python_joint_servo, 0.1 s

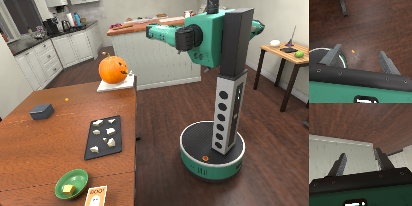R joints -33 74 -26 116 -28 -33 -81, 370 -454 719, 71 0 -71, 0 100 0, 70. L joints 91 -10 -98 95 71 -101 -45, 473 -152 995, 40 23 -89, 50 -86 0, 90. Torso joints 672. Base. Camera -630 1056 1489, 68 -51 -54, -65 -75 -12
right.servo_j([-0.579, 1.295, -0.454, 2.029, -0.488, -0.571, -1.409])
right.gripper.move(0.070)
left.servo_j([1.591, -0.167, -1.715, 1.666, 1.232, -1.759, -0.788])
left.gripper.move(0.090)
torso.move(0.672)
base.move(0.000, 0.000, 0.000)

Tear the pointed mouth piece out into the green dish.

right.servo_j([-0.574, 1.294, -0.457, 2.031, -0.484, -0.575, -1.415])
left.servo_j([1.591, -0.164, -1.715, 1.668, 1.231, -1.757, -0.789])
base.move(-0.047, -0.019, -0.116)
